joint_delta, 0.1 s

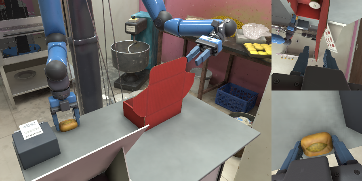R joints 19 -7 101 1 -87 -10, 408 -323 51, 14 -2 -99, -15 -99 0, 70. L joints 16 30 69 66 -107 93, 599 159 273, 3 -90 -42, 100 3 0, 36. Torso joints 845. Base. Camera 1125 -506 604, -70 51 -50, 59 81 0

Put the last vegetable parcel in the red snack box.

R500498516500486500496
